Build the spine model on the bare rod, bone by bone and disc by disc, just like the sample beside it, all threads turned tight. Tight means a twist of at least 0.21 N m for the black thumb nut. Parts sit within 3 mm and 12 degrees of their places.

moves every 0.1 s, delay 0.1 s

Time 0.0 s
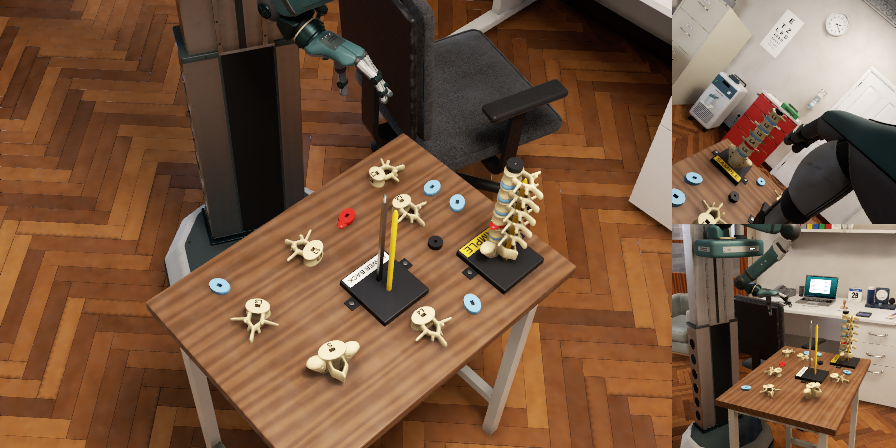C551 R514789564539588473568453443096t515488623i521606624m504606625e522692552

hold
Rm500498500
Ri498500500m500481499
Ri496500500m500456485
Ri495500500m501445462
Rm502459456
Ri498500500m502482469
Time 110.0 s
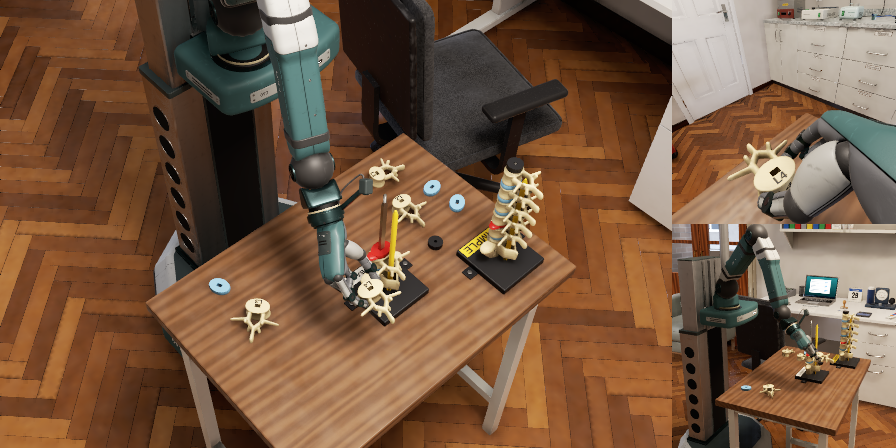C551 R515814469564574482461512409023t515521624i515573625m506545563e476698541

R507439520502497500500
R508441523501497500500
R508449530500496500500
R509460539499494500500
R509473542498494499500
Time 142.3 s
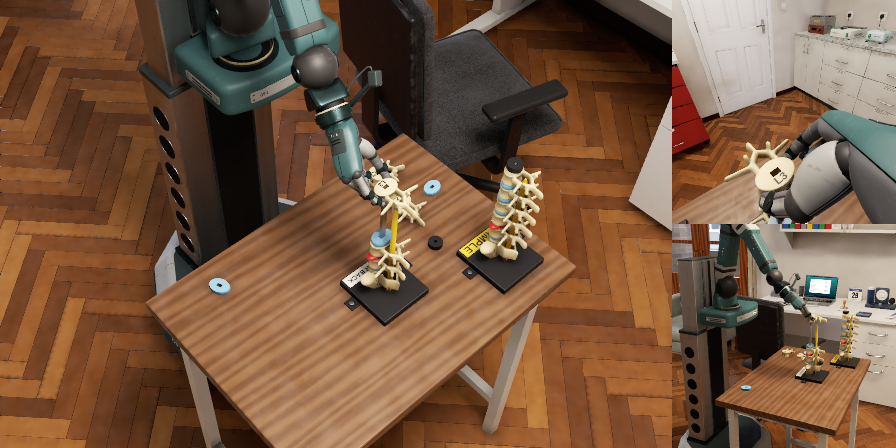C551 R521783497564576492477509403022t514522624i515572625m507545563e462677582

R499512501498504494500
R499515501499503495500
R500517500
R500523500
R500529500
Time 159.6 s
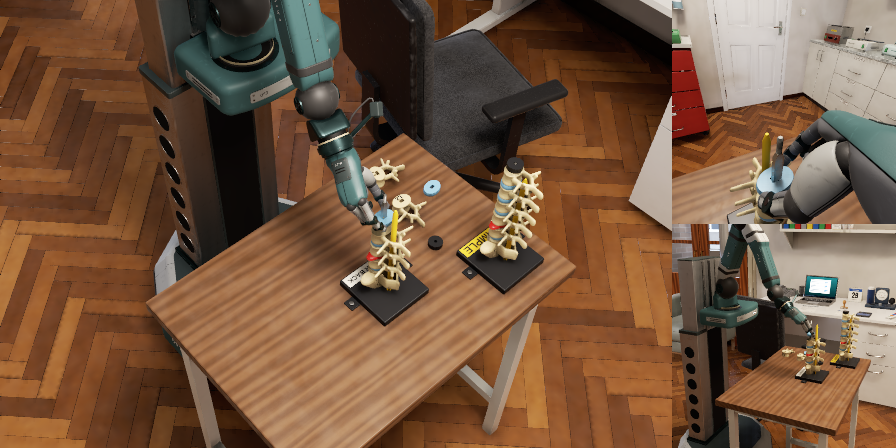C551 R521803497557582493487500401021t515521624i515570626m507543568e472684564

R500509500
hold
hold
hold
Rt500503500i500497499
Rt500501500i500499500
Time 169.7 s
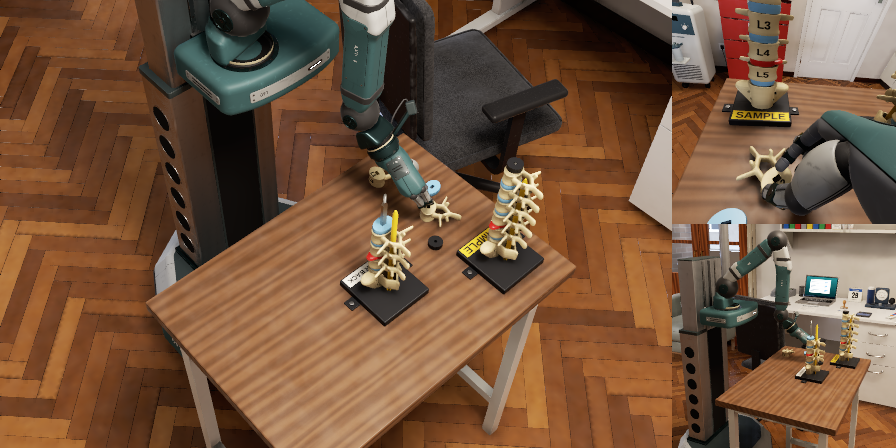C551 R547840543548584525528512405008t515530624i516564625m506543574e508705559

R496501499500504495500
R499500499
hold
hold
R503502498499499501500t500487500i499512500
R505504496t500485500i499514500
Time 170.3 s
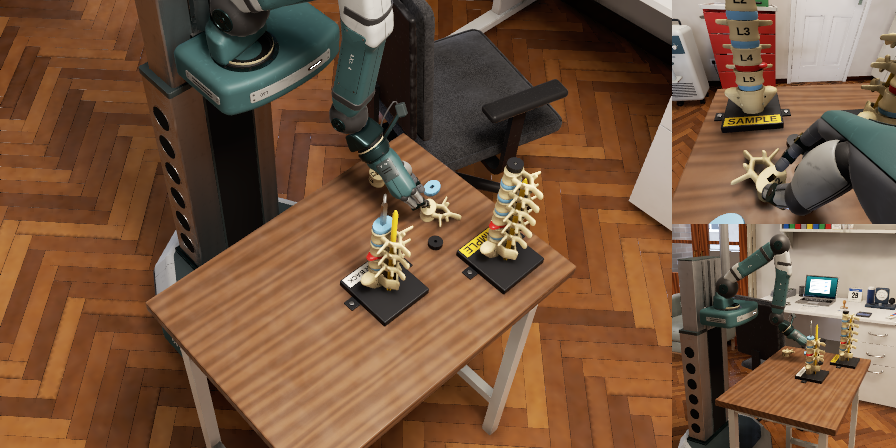C551 R545840543555580522523511403008t515530624i516564625m506543574e510709556

R507507496499498502500
R507510496
R504513497500499501500
R501515498
R500513499
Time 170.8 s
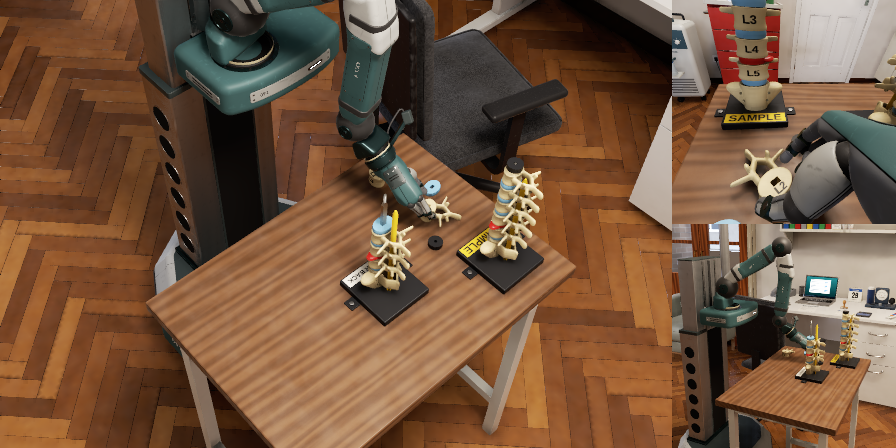C551 R548845541553582523526510404030t515516624i515578625m506543574e512713555

R500509500
R500505500
hold
hold
hold
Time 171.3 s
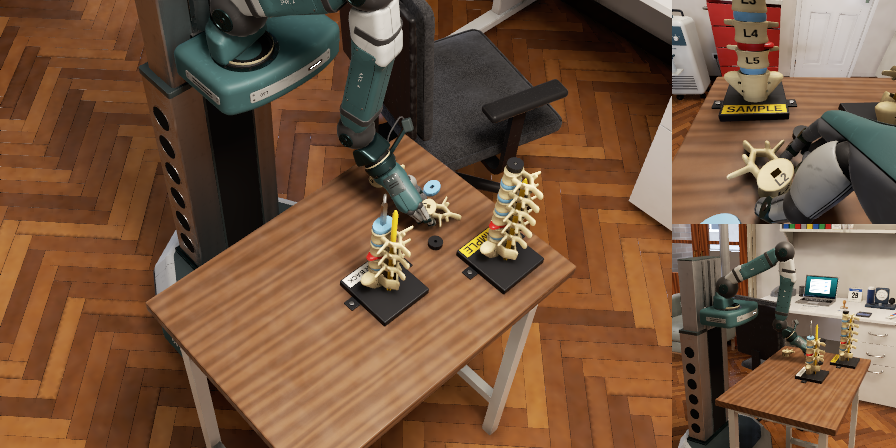C551 R548849541553582523526510404030t515515624i515578625m506543574e515717553

Rt500506500i500495500
hold
Ri500495500
Rt500505500i500495500
Rt500500499i500499500
Rt500507499i501493499m500500499
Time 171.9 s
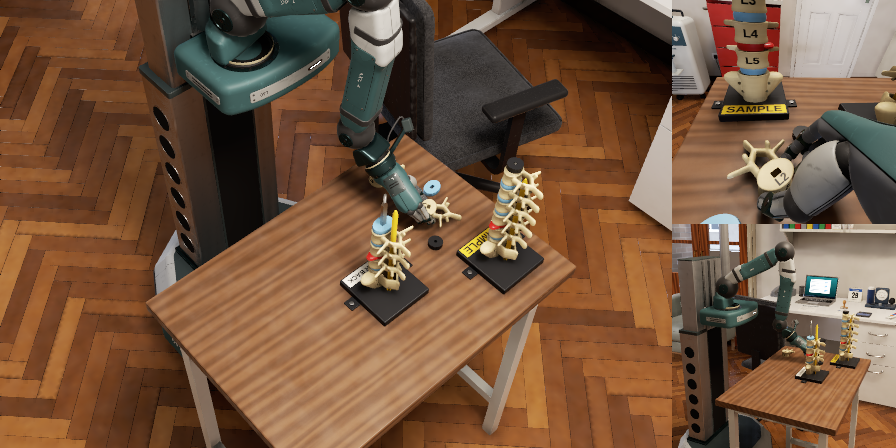C551 R548849541553582523526510404023t515520625i515573625m506543574e515717553

Rt501515497i502486497m500500497
Rt502520495i503481495
Rm500500497
Rt501519495i502480495m500500497
Rm500500497
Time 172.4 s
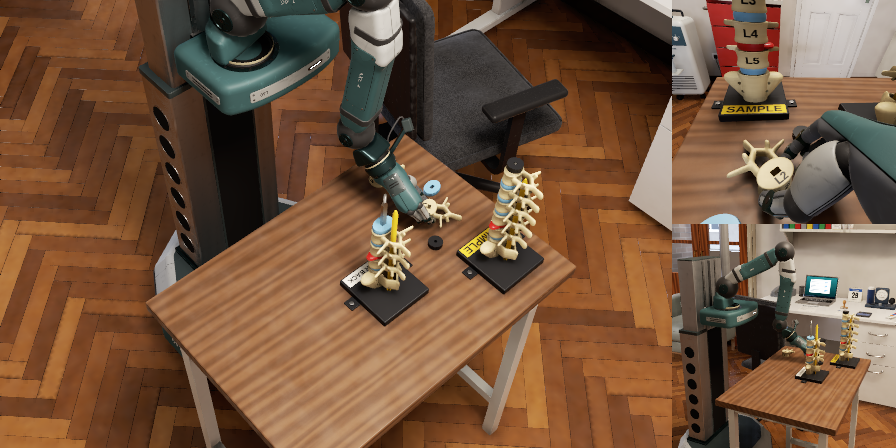C551 R548849541553582523526510404020t516523624i516572625m506543570e515717553

Rm500500497
Rm500500497
R499497500
R499493500m500500497
R498484497500501500500
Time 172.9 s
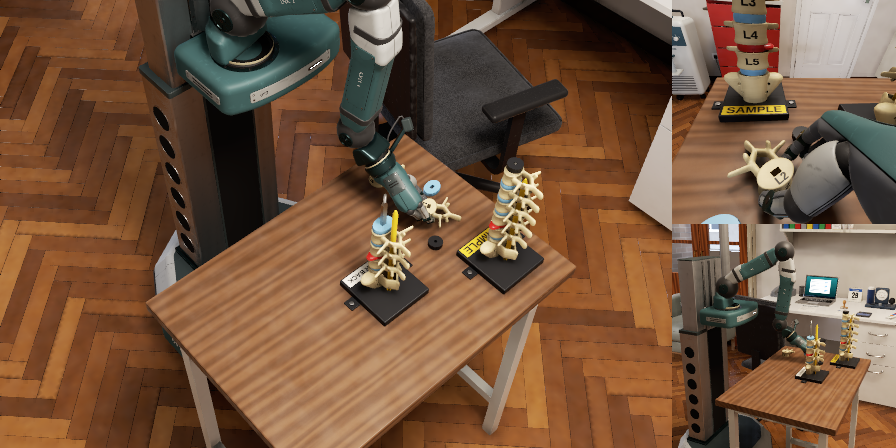C551 R548848541553582523526510404020t515523624i515572625m506543566e514717553

R496473492500502500500
R492462486500504500500m500501499
R488454481500505501500
R486449477500506501500
R485447474499507500500
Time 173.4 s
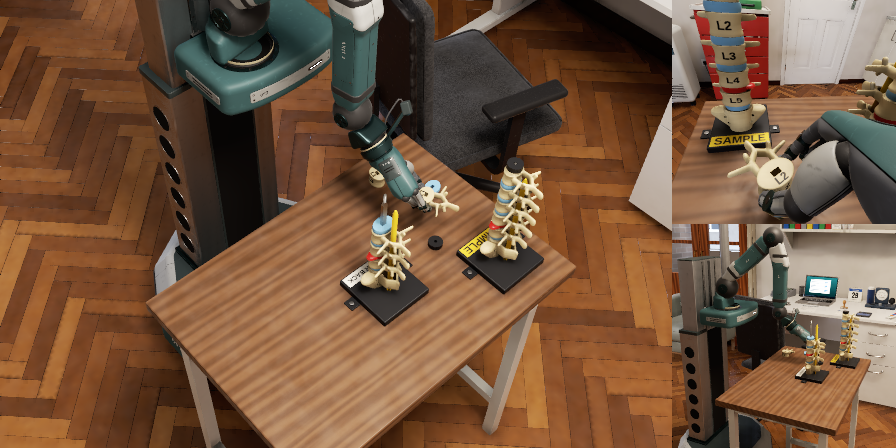C551 R544830534553582519519510402020t515523624i514571625m506544563e502701557

R485446473499507500500
R485447474500507501500
R485447474500507501500
R484447473499507500500
R484447473499507500500
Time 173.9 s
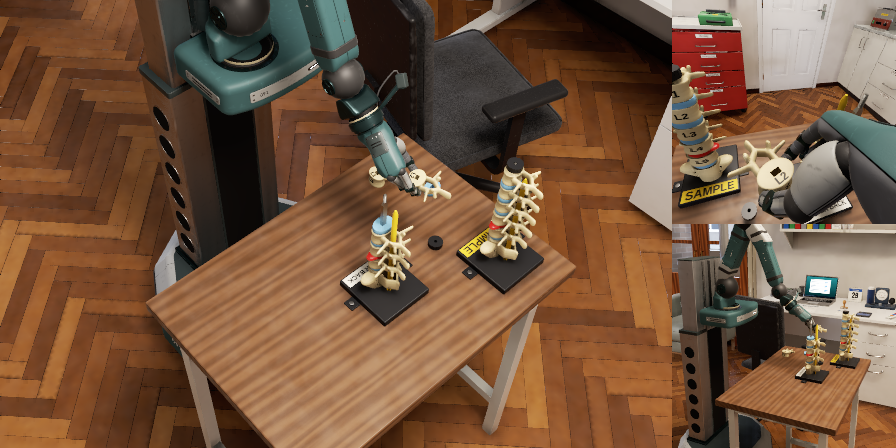C551 R537802520555583511506509401020t515523624i514571625m506544563e476682572

R483449472500507500500
R480457469500509500500
R476467465500511500500
R475480466501511499500
R478493472501510499500
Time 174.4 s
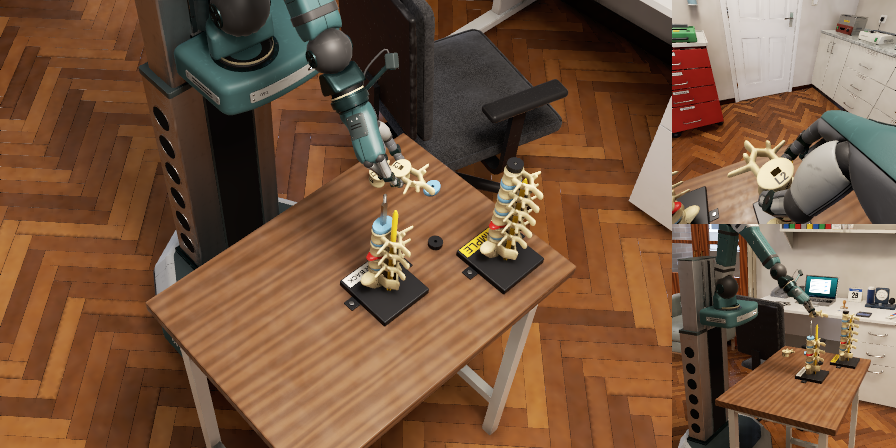C551 R527779504557582502490510401020t515523624i514571625m506544563e460677586

R484501481500507499500
R492504490
R496504497
R498502499
hold
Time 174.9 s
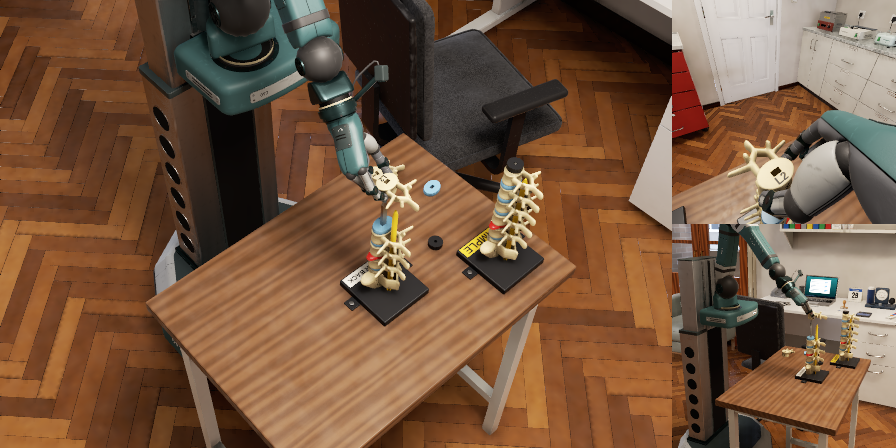C551 R521780497557582498482510402020t515523624i514571625m506544563e461677584

hold
R500500500
R500501500
R500502500499500500500
R500503500498499500500
R500505500
R499506500499500500500
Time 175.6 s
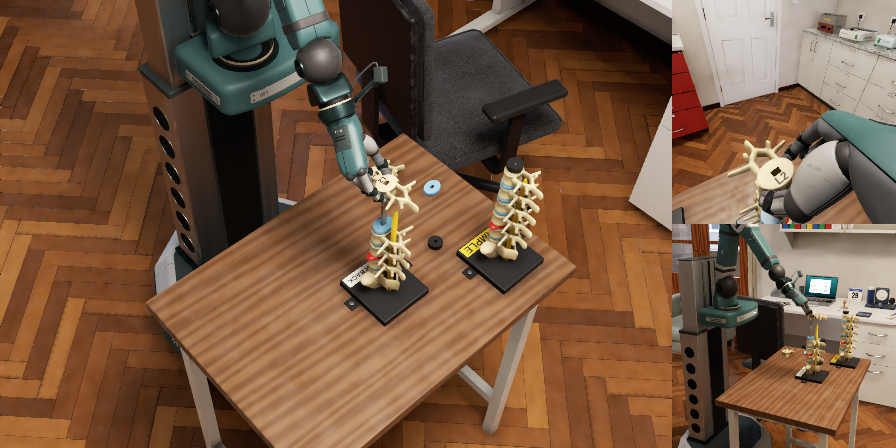C551 R521780497558582497482509402020t515523624i514571625m506544563e461677583

R499505500
R500503500
hold
R500500500
hold
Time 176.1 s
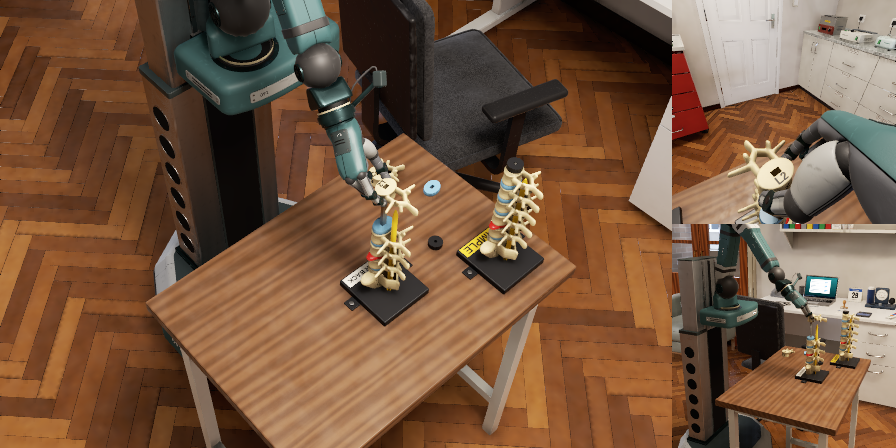C551 R521782497558582496483508402020t515523624i514571625m506544563e462677582

hold
R500501500500501499500
R500503500499502497500
R499506501498505493500
R498508502497508488500
R498510502497508487500
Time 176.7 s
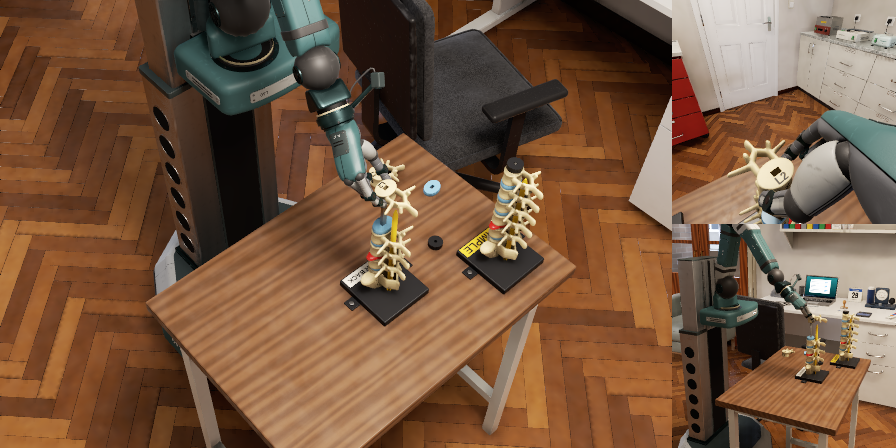C551 R521784497561579493480508402020t515523624i514571625m506544563e462678581

R498511502498506490500
R499513500499504494500t500519496m500501499
R499516500
R500522500
R500526500
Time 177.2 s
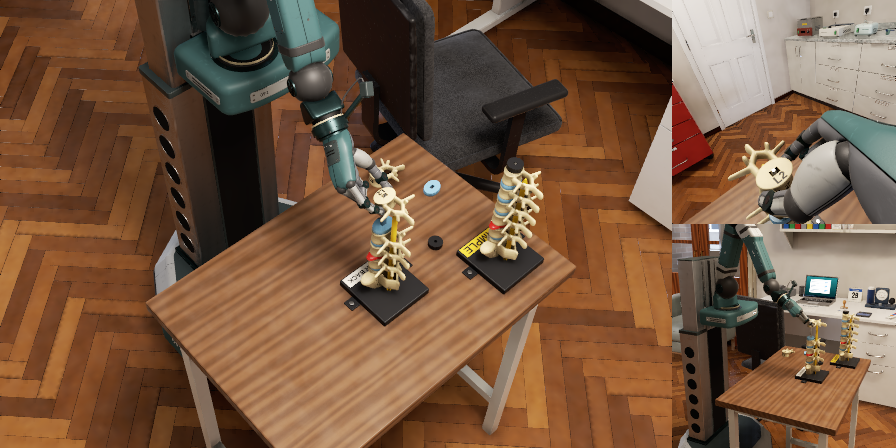C551 R521790497572568484471508405021t515522624i514571625m506545563e466679574

R500525500
R500520500
R500513501
R500507500
hold
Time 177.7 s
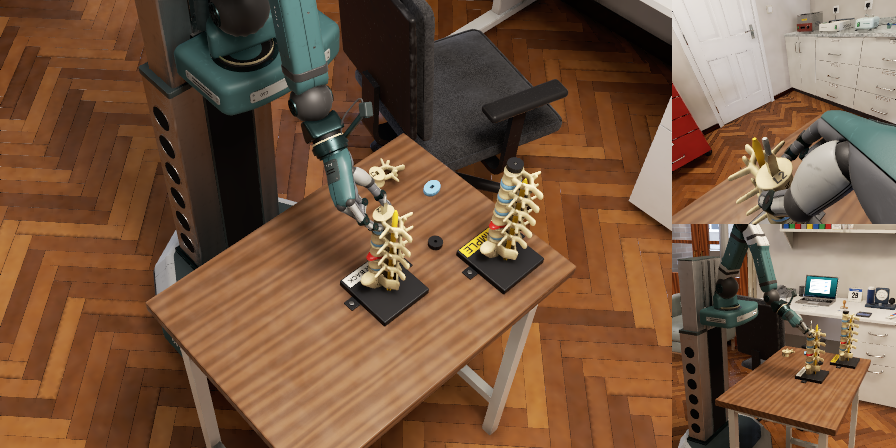C551 R521801497572568485471508405021t515522624i514571625m506545562e472684563

R500501500
hold
hold
Rt500514497i503485497
Rt500505499i501495499
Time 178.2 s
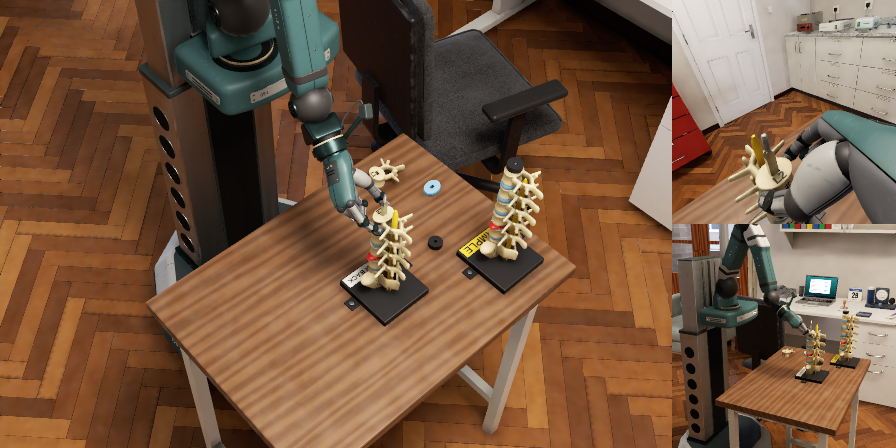C551 R521801497571568485471508405021t515522624i514571625m506545562e473684563

Rt500499500i500501500
Rt500497500i499503500
R500500500t500495500i499505500
Rt500493500i500506500m500499505
Rt500496500i500504500m500498507
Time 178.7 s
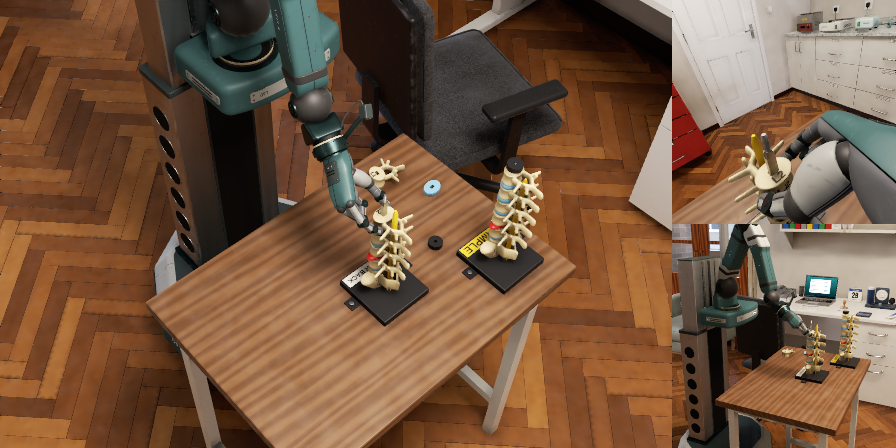C551 R521802497571568485471508405027t515518624i514576625m506545562e473684563

Rm500499508
Rm500500506
Ri501500500m500500505
hold
hold
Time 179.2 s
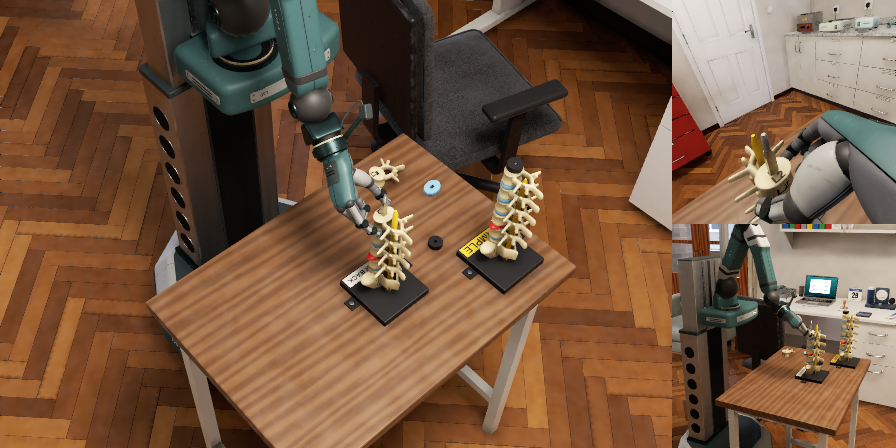C551 R521802497571568485471508405031t515515624i515578625m506544572e473684563

R500495500
R500489500
R500476501
R500464501
R501453502499499501500
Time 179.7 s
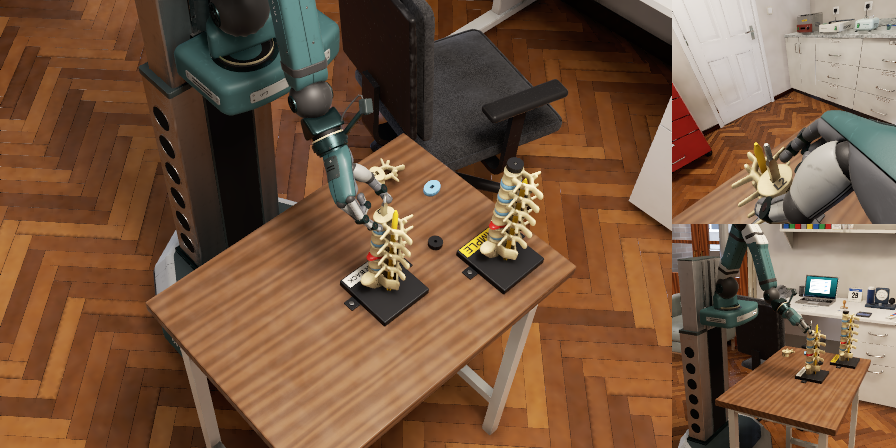C551 R521794497572568485471508405031t515515624i515578625m506543574e467680572

R504450506499497502500
R511458516500492505500
R519471527500487509500
R528484538500481512500
R534494547500476514500
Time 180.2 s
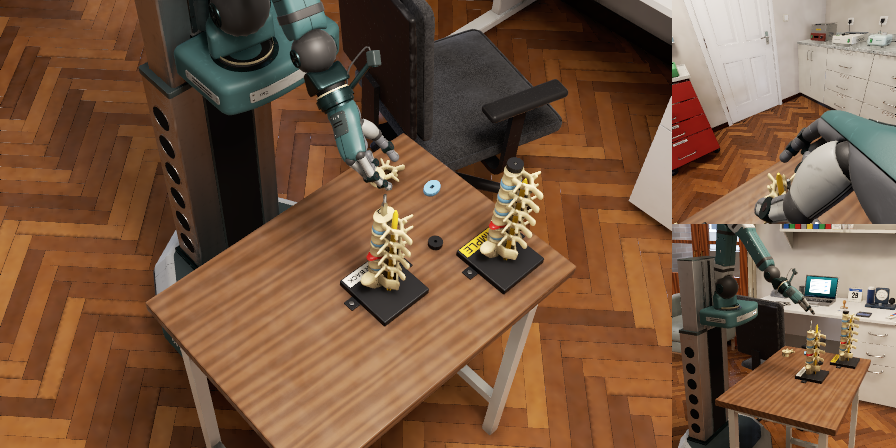C551 R525775504568573492481506402031t515515624i515578625m506543574e457676590

R536498552499473515500
R536501552498472514500
R534509548497474513500
R530520543497476511500
R523536535497480508500
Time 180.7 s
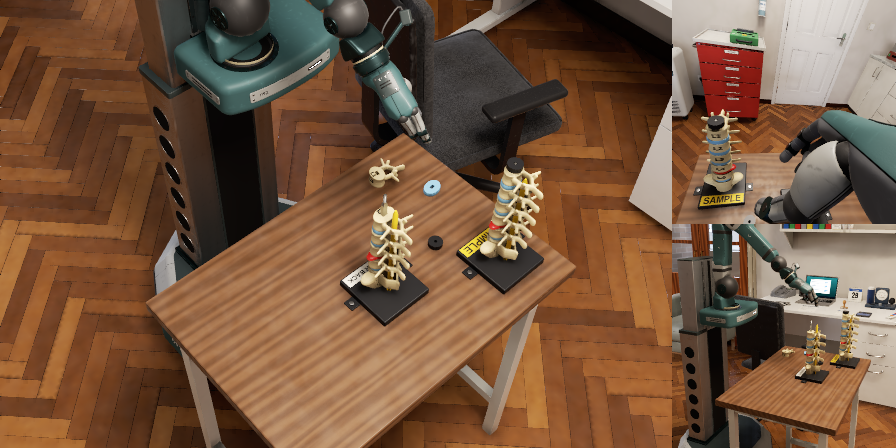C551 R540775529545588515526503403031t515515624i515578625m506543574e454676595

R516548529497484506500
R512556525497487504500
R511558523497488504500
R509559522497488504500
R509559521496488503500
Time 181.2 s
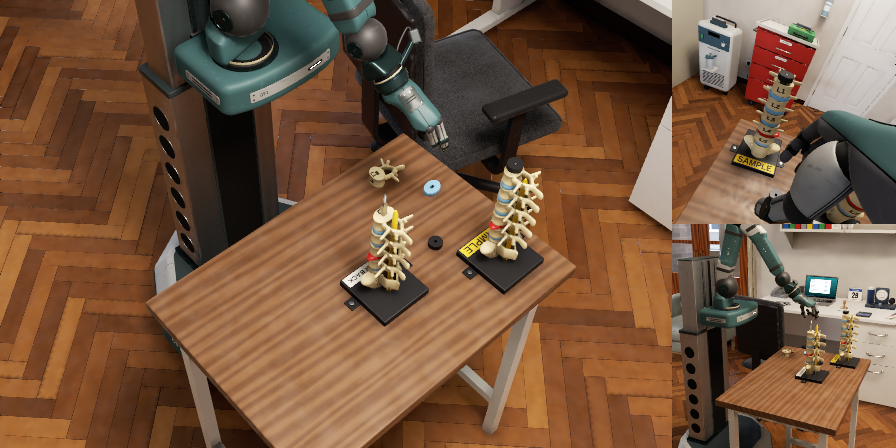C551 R547800543529594520552502415031t515515624i515578625m506543574e472679583

R508559521496488503500
R508557521496488503500
R508555520496488503500
R507550518497489503500
R505538514498492502500
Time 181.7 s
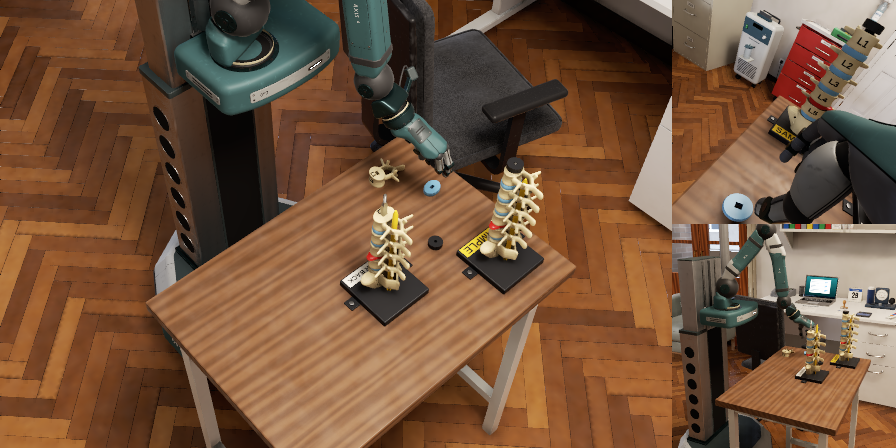C551 R551831554518597518570500429031t515515624i515578625m506543574e502695571

R503525510498495501500
R502512505499497500500
hold
hold
hold
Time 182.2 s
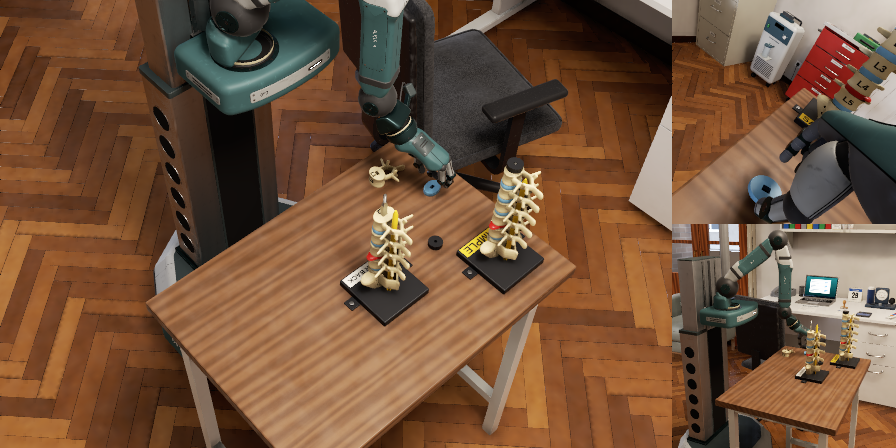C551 R553843558515597517576500435031t515515624i515578625m506543574e513705569

hold
R499505500t500504500i500496500
R499511500t500505500i500495500
R499516500t500504500i500497500
R500517500t500507499i500494499
R500514500500499500500t500500499i499500500
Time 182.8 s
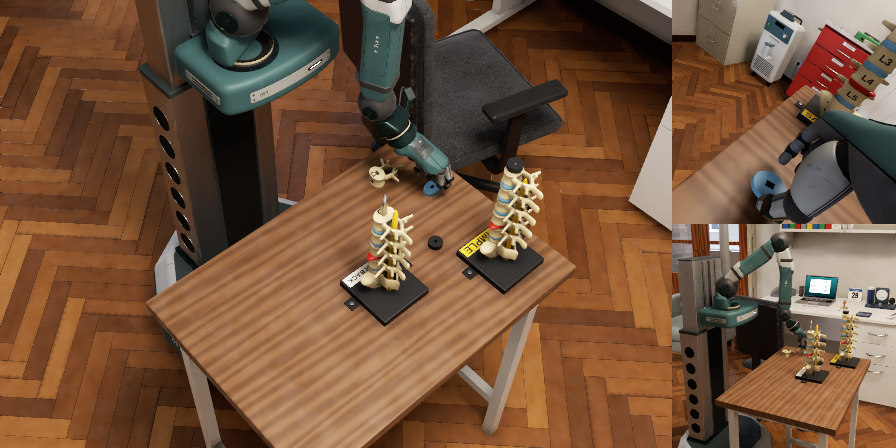C551 R552847558514597517576500435025t515519624i515574625m506543574e516708567

R499509500t500499500i500501500
R499504500500500500500
hold
R500501500
hold
Rt500503500i500496500
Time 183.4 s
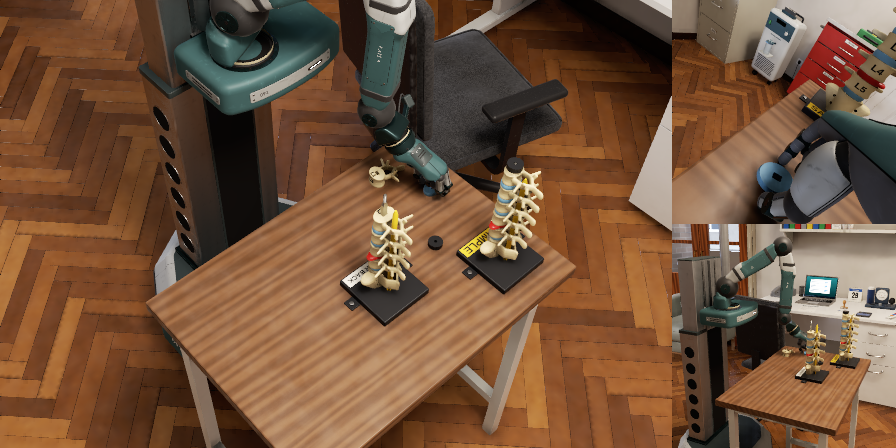C551 R552851558514598517576500435023t515520624i515574625m506543574e518712566

Rt500504500
hold
Rt500504500i500496500
Rt500504500
Ri500496500
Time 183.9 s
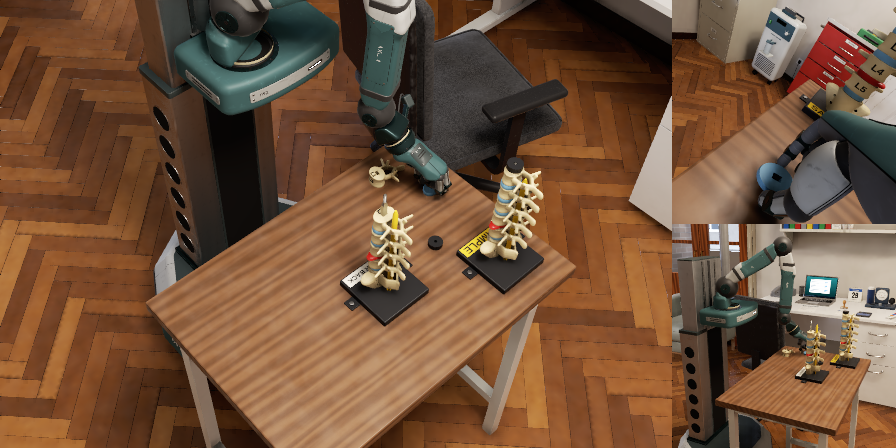C551 R552851559514598517576500436019t515523624i516570625m506543574e518712566

Rt500499500i500496500
Rt500502500i500499500
Rt500506499i500496499m500500498
Rt500506499i500497499m500500497
R500501500499499500500t500507499i500496499m500500497
R501501500498496501500m500500497
R502501500495492503500m500500497
